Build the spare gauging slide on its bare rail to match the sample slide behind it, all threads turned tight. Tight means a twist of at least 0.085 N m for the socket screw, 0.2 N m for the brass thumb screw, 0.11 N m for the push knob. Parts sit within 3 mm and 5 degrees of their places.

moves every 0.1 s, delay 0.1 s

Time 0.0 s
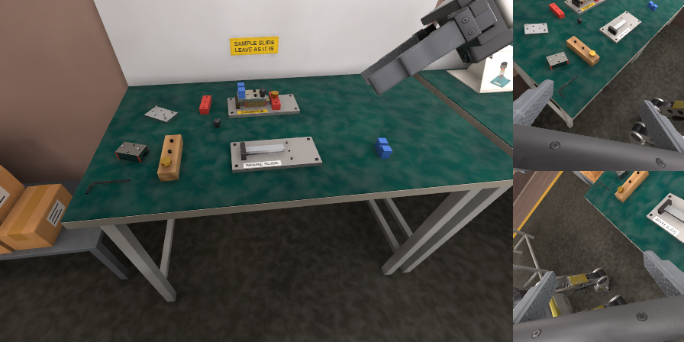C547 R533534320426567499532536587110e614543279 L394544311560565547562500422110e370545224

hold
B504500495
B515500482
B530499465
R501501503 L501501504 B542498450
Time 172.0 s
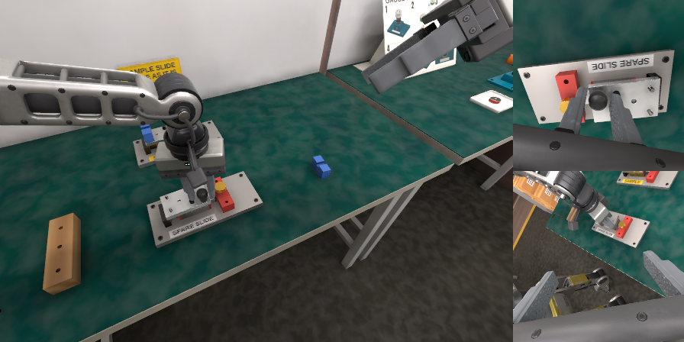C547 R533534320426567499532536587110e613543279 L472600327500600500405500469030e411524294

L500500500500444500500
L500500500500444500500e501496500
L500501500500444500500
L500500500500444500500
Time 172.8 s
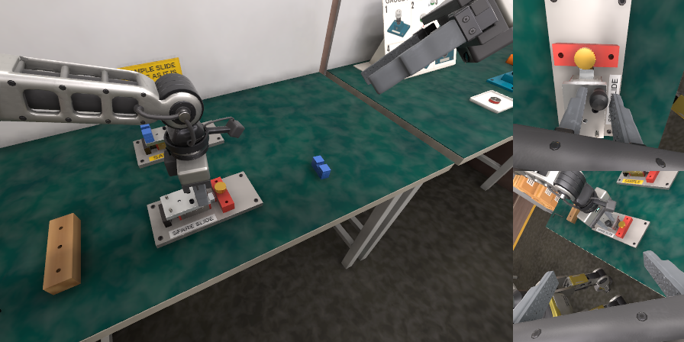C547 R533534320426567499532536587110e613543279 L472600327500600500545501411030e412521294

L500500500500444499500
L500500500500444500500
L500500500500444500500e503496501
L500500500500444500500
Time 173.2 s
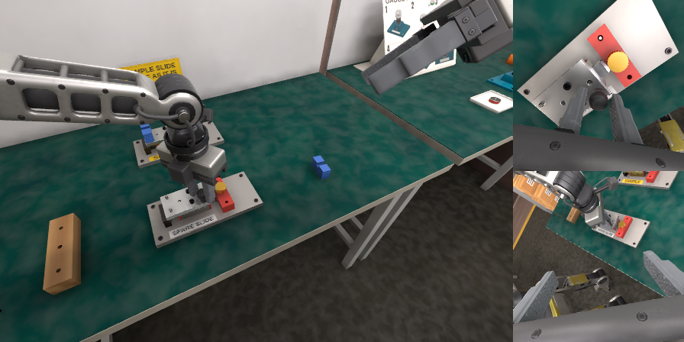C547 R533534320426567499532536587110e614543279 L472600327500600500594500466030e412521294

L500500500500444500500
L500500500500443500500e502494500
L500500500500443500500
L500500500500444500500
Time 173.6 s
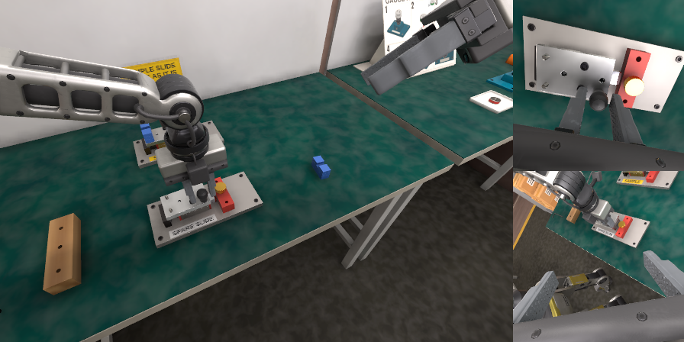C547 R533534320426567499532536587110e614543279 L472600327500600500581500559030e413519295

L500500500500444500500
L500500500500444499500
L500500500500448499470e502494500
L500500500500468500500
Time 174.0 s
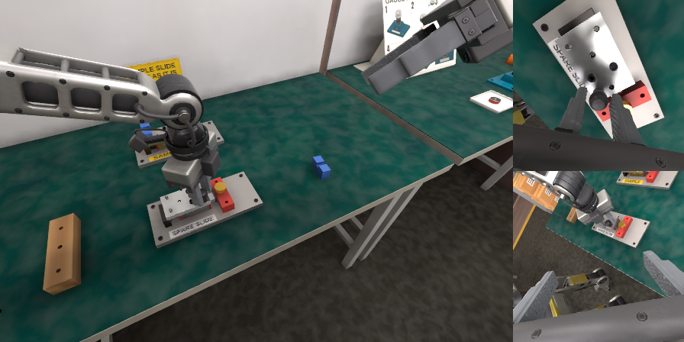C547 R533534320426567499532536587110e614543279 L472600327500600500519499598030e413518294

L500500500500489500500
hold
L500500500500504500500
L500500500500524500500
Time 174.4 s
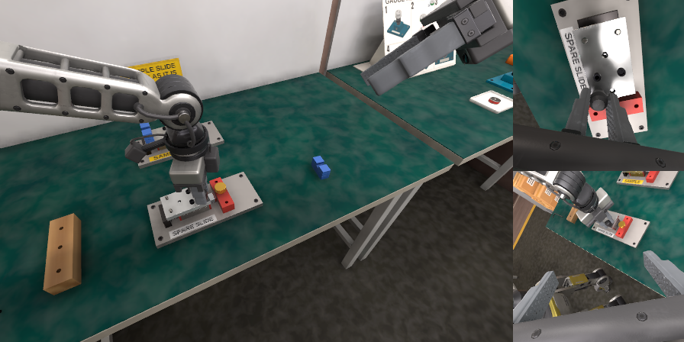C547 R533535320426567499532536587110e614543279 L472600327500600500502500600021e413517294

L500500500500546500500
L500500500500555501500
L500500500500556501500
L500500500500556500500
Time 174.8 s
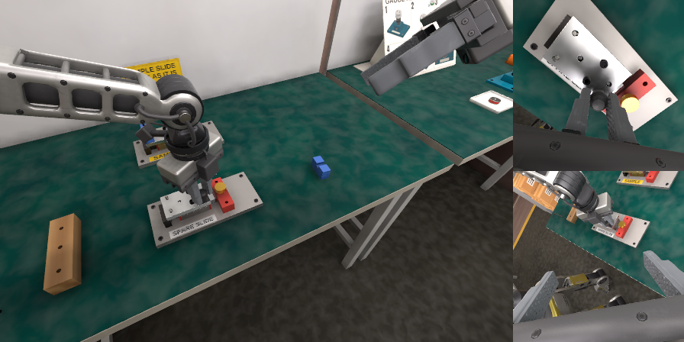C547 R533535320426567499532536587110e614543279 L472600327500600500564500577021e413518295

L500500500500556500500
L500500500500556500500e500501500
L500500500500556500500
L500500500500556500500
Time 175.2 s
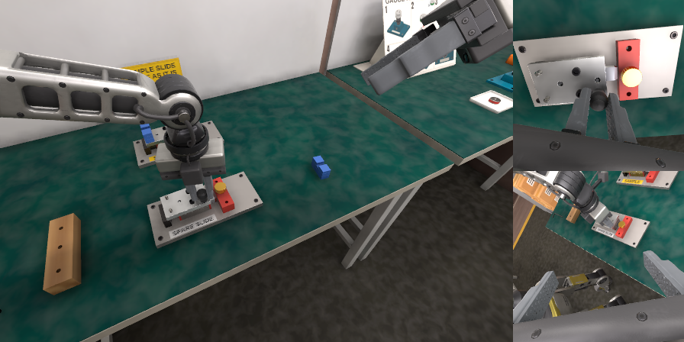C547 R533534320426567500532536587110e614543279 L472600327500600500600500502021e412520294

L500500500500556500500
L500500500500556501500
L500499500500556500500
L500499500500556500500e500500500
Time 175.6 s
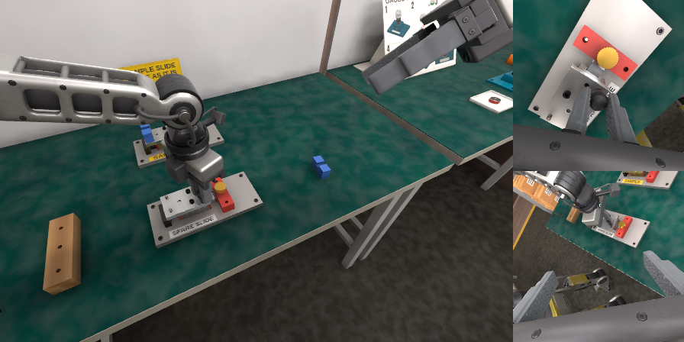C547 R533534320426567499532536587110e614543279 L472600327500600500567500425021e412522294

L500499500501556500500
L500499500501556500500
L500499500500556500500
L500499501500556500500
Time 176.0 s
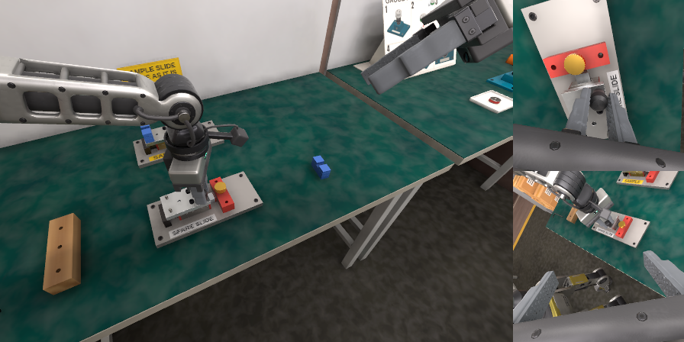C547 R533534320426567499532536587110e614543279 L472600327500600500476500403021e411523294

L500499501501556500500e500499500
L500499500501556500500
L500499500500556500500
L500499500500556500500
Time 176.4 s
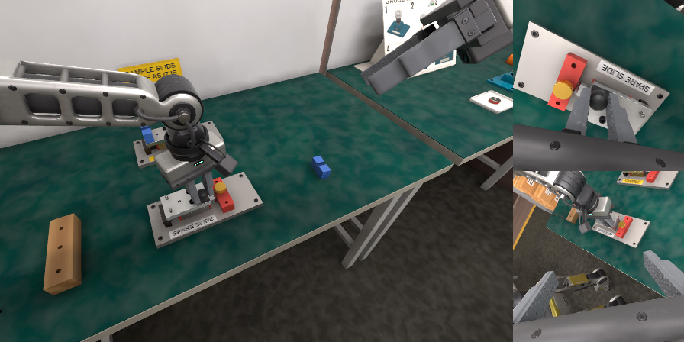C547 R533535320426567499532536587110e614543279 L472600327500600500416500445021e411523294

L500499501500557500500
L500500500500557500500
L500500500500553500500e500499500
L499499499500533500500
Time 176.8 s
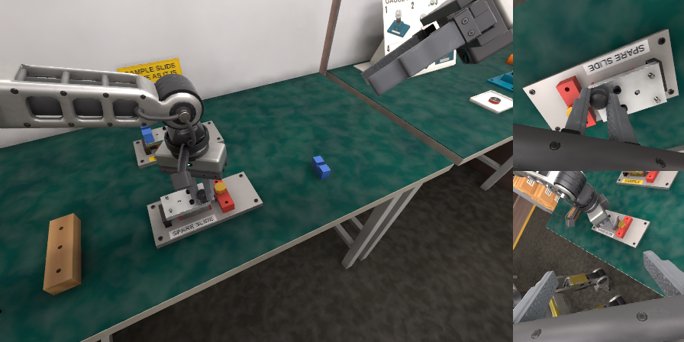C547 R533535320426567499532536587110e614543279 L472600327501600500404501527021e411525294

L499500500500512501500
hold
hold
L499500500501501500512
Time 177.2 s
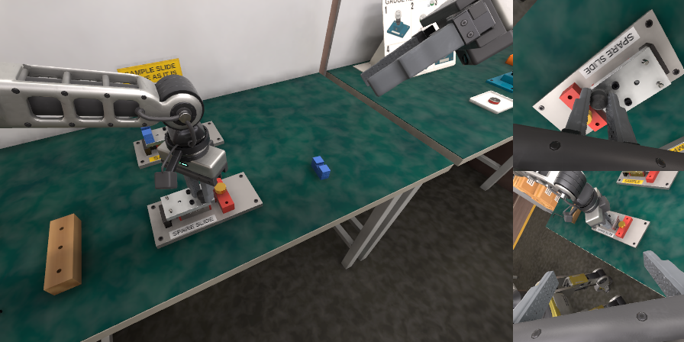C547 R533535320426567499532536587110e614543279 L472601327500600500410500544021e411525294

hold
L500500500500501500500
hold
hold
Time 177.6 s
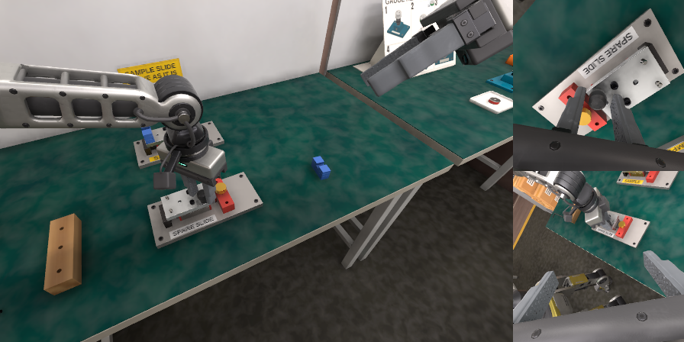C547 R533535320426567499532536587110e614543279 L472600327500600500411500545033e410525294

hold
R501513507501505498460 L500486499
R503527516503512496460 L497471500500498500500
R505538522504517494460 L487465502498490499500
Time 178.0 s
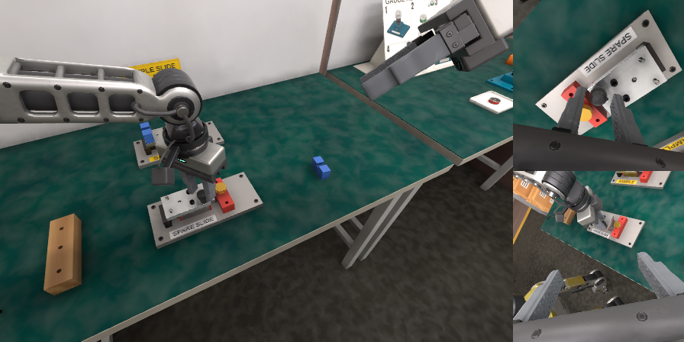C547 R534541323428569507541534585070e615544276 L471594327500600500410500544033e409522293

R507545526505520493476 L476468504497481498500
R507549529505521492500 L466480507496473497500
R508551530505522492500 L462493508495469496500
R508551530506523492500 L460499509495468496500
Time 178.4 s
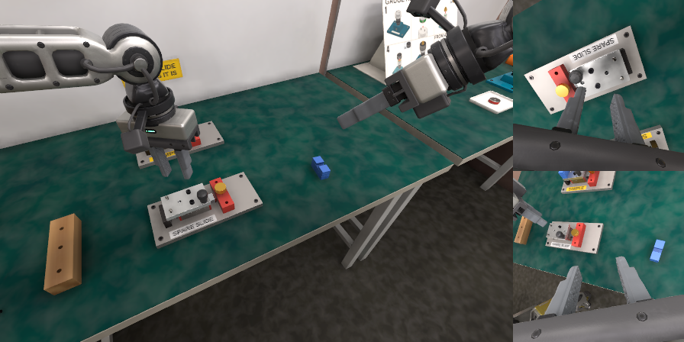C547 R537559334441575530566523572046e617546272 L460585329505600496401505513033e402519289

R509550529506523491500 L460500509495468496500e479500482
R509549528506522492500 L460499509495467496500
R508547527505521492500 L460499509495467496500
R507541523504519493500 L460499509495468496500
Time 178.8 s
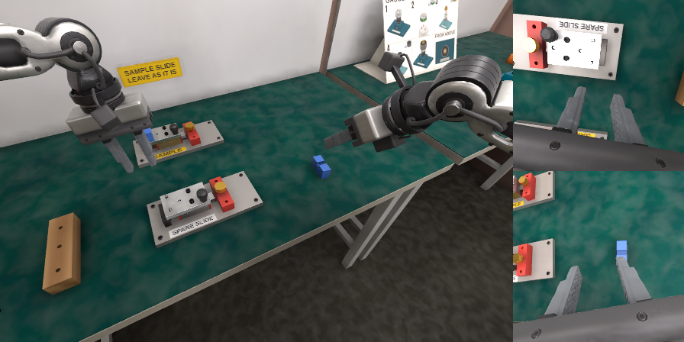C547 R541583348468577554590507544046e614555273 L440584334515599493410511457033e390519279

R506535518504515495500 L459499509495468496500
R505528511503510497500 L460499509495468496500
R502521505501505498500 L460499509495468496500
R501511502 L460499510495468497500
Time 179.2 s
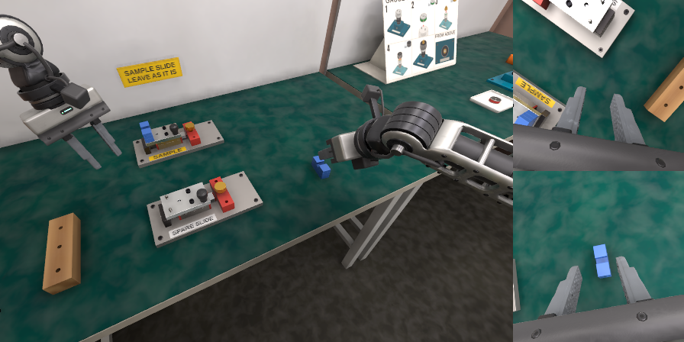C547 R543595353481577561596501529046e610561274 L424583338524597495438511422033e386521274

L460499511495468497500
R500500500 L460499510496468496500e495499494
L460499510496469496500
L464499510496472497500
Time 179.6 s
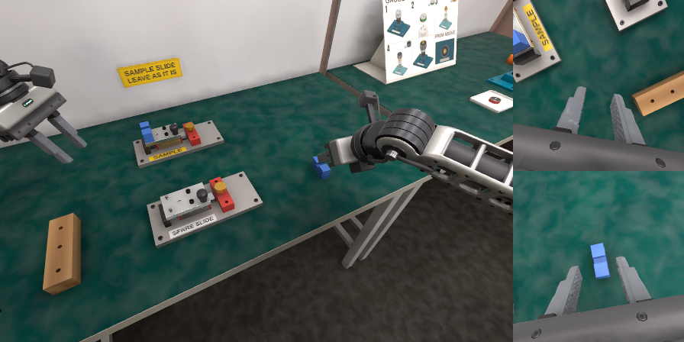C547 R543597354481577561596500529046e609562274 L406583342531595501484507402033e383523271

L469500508496475497500
L474500507497479498500
L479499505498484499500
L488499503499491499500
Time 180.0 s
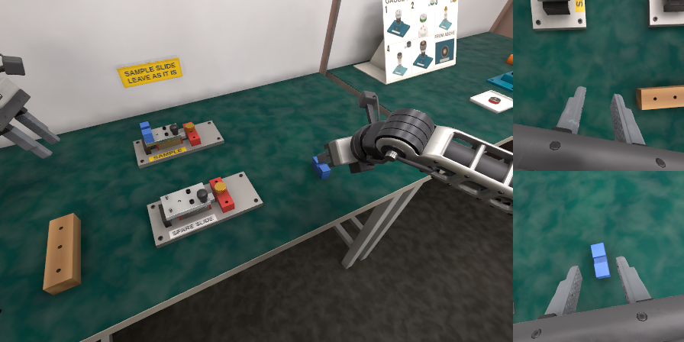C547 R543597354481577561596500529046e609562274 L393583346533594507520501402033e383524270

hold
hold
hold
R499507505
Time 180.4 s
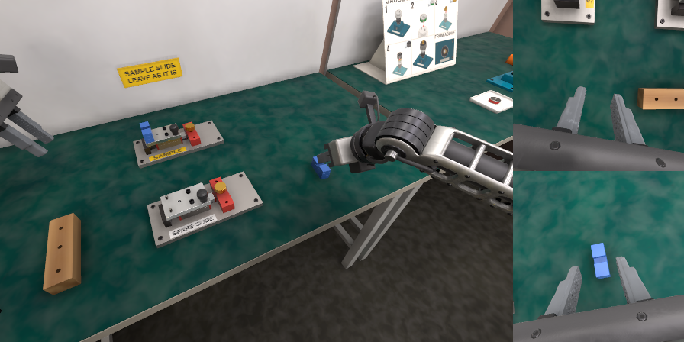C547 R543597354481577561596500529046e609562274 L391583346534594509525500403033e383524271

R497515510
R496520512501499500500
R497521511
R497521508
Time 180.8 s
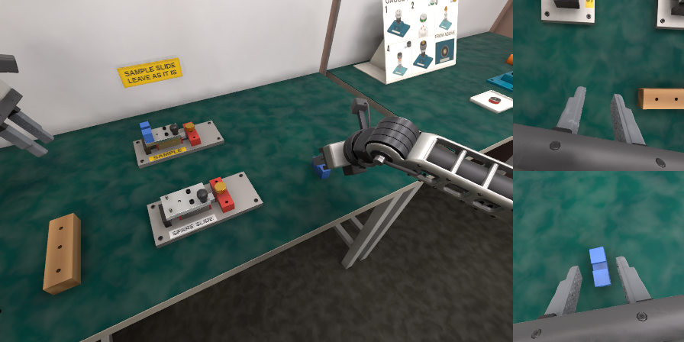C547 R542604358481576562596500530046e607565275 L391583347533594509525500403033e383524271

R498518506
R498514504
R500510503
R499505502
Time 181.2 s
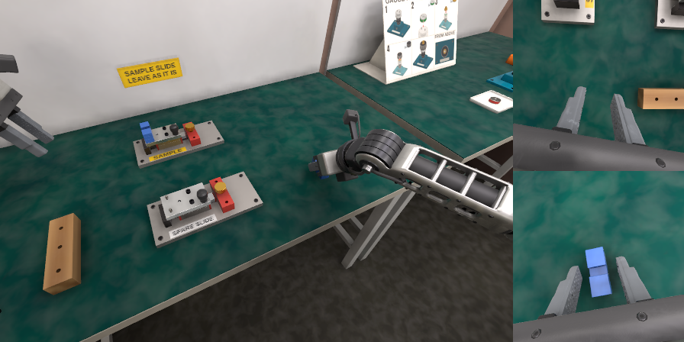C547 R541612361481576562596500530046e604569276 L391583347533594509525500403033e383524271

hold
R500500500
R501500499500500500460
R500500499500500500460
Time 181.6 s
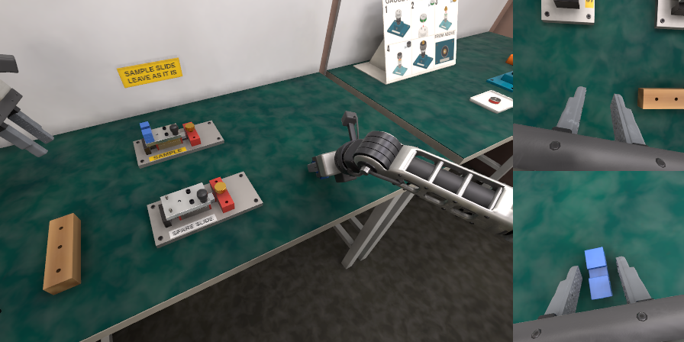C547 R541612361481576562595500530044e603569276 L391583347533594509525500403033e383524271

R500500500500500500460
R500500500500500500478
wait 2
R500485500
R498470499e504487507
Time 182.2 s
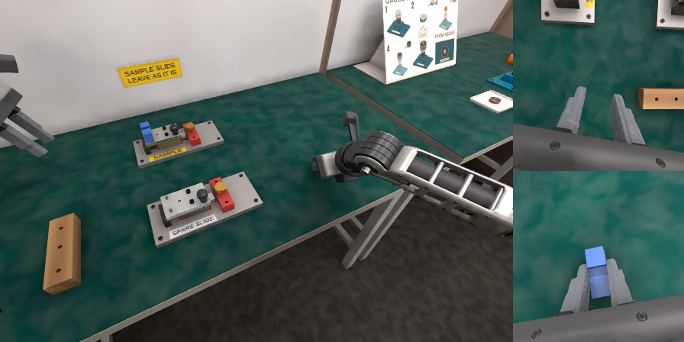C547 R541612361481576562595500530022e603569276 L391583346533594509525500403033e383524271

R491457496
R482452492499499500500
R469456486500498500500
R458466480500498500500
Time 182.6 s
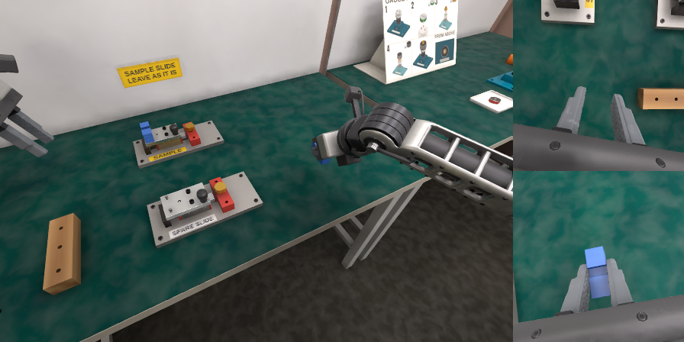C547 R537595359480576561595500530022e604563280 L391583347533594509525500403033e383524271

R450481476500498500500
R446492474500498500500
R444497474500497500500
R444499474500497500500
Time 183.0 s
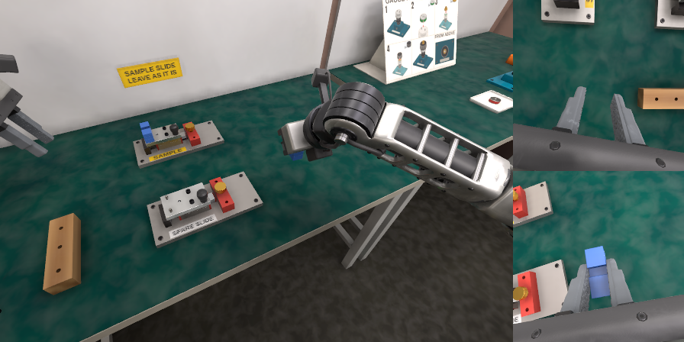C547 R513585347478576561594500534022e586567292 L391583346533594509525500403033e383524271

R444500474500497500500
R444500473500497500500e454499517
R444500473500498501500e457482522
R445500473500498501500e457470524
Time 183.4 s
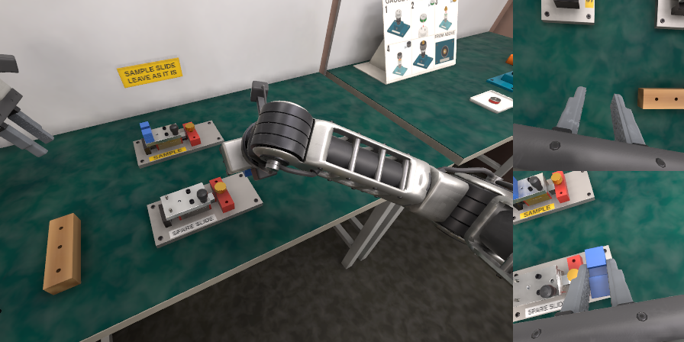C547 R487585335476576560593500538022e566566301 L391583347533594509525500403033e383524271

R446500474500497500500e454469519
R448501475500497500500e452472512
R455507478500497500500e457486503
R466515483e468493499
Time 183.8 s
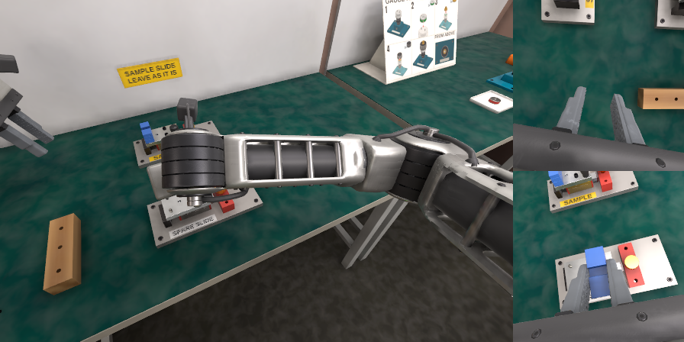C547 R466585326474576560591499540022e550556306 L391583347533594509525500403033e383524271

R480519490e482495499
R492519496e494500499
R498512499
hold
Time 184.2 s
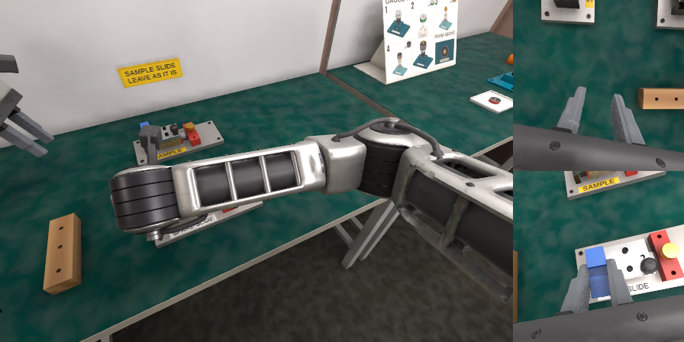C547 R456593321473576560591499542022e541554306 L391583347533594509525500403033e383524271

R500500499
hold
R500500501
R497501507500499500500
R494503512
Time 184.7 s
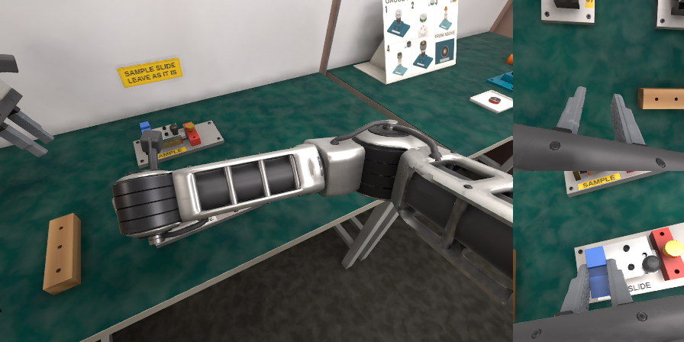C547 R456594321473576559591499542022e541554306 L391583347533594509525500403033e383524271

R494505510499499500500
R497507505
R499508502
R500508500
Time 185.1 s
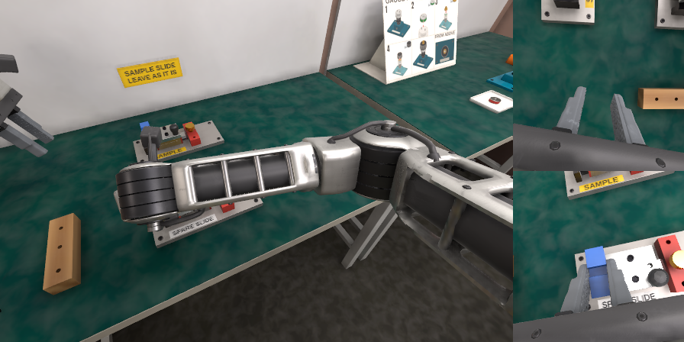C547 R454596325472577558590500543022e540555305 L391583347533594509525500403033e383524271

R500506500
R500505500
R500504500
R500503500
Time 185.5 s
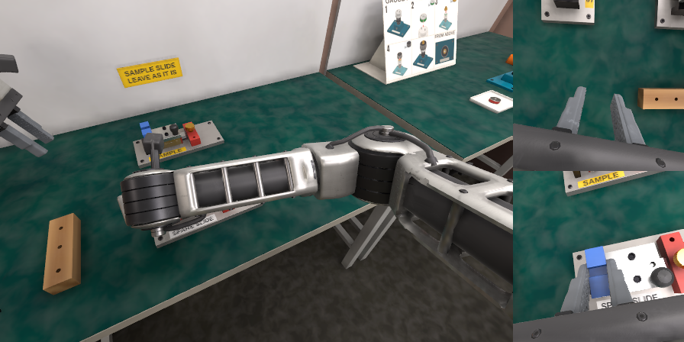C547 R454599325472576558590500543022e540556305 L391583347533594509525500403033e383524271

hold
hold
R500502500500500500515
hold
hold
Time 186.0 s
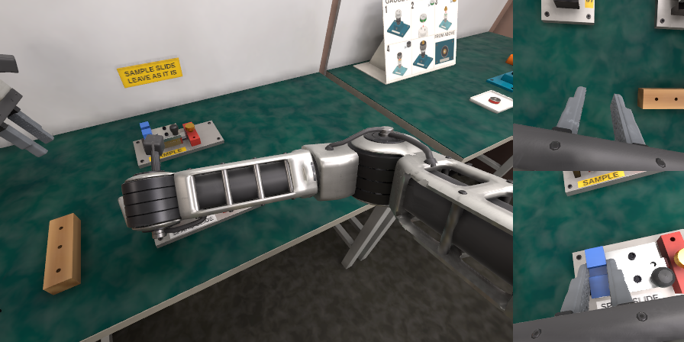C547 R454599325472576559590500543023e540556305 L391583347533594509525500403033e383524271

hold
hold
hold
R500488500
R502474500
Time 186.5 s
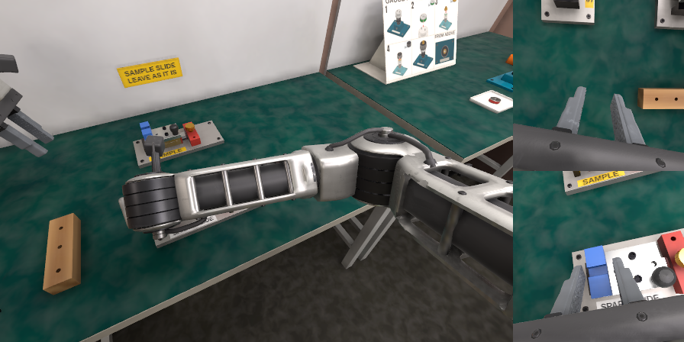C547 R454599325472576558590500543037e540557305 L391583346533594509525500403033e383524271

R508463502
R516458504
R527462507
R537470509
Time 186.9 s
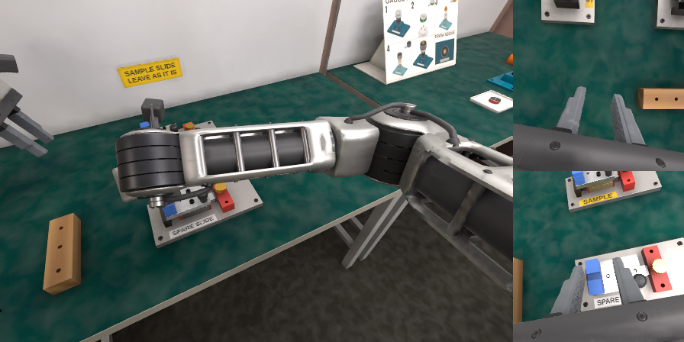C547 R461581326472576558590500543037e547548309 L391583347534594509525500403033e383524271

R538479509
R533485508
R525490507
R519493505
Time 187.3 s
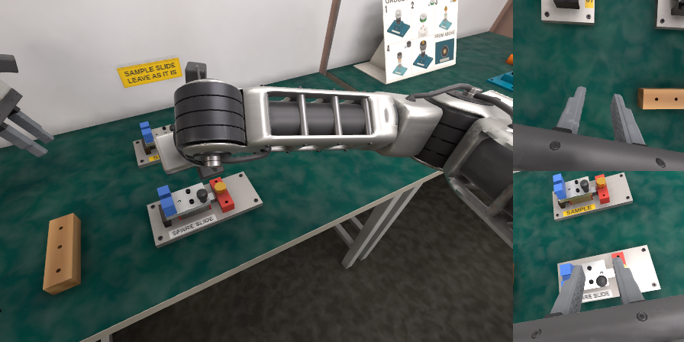C547 R474574330472576559590500543037e558545309 L391583347533594509525500403033e383524271

R510496503
hold
hold
hold
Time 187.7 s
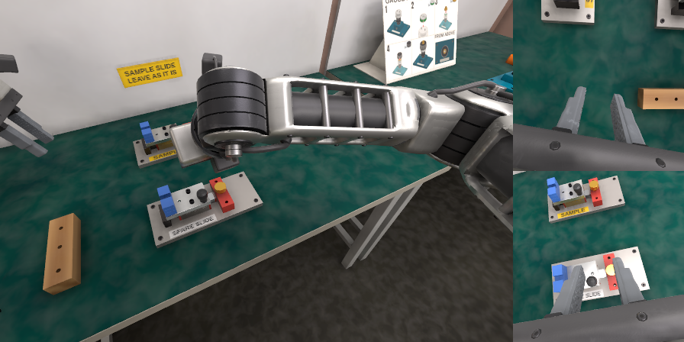C547 R478572331472576559590500543037e564544309 L391583346533594509525500403033e383524271

hold
hold
hold
hold
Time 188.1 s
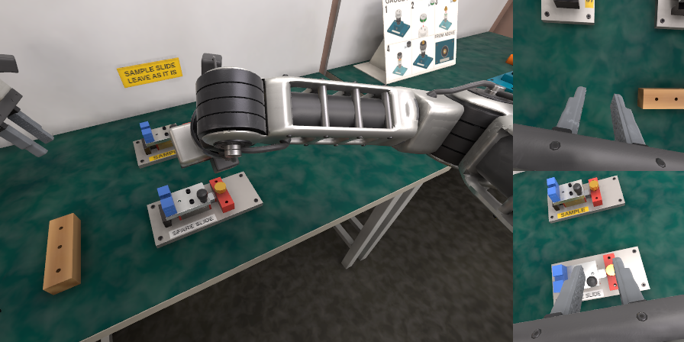C547 R478572331472576559590500543037e563544309 L391583346533594509525500403033e383524271

hold
hold
hold
hold
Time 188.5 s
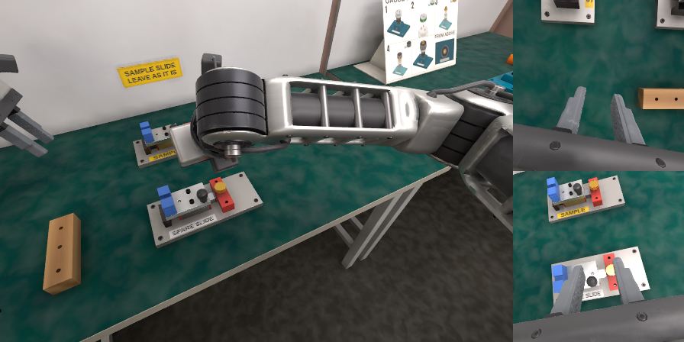C547 R478572331472576559590500543037e563544309 L391583347533594509525500403033e383524271

done
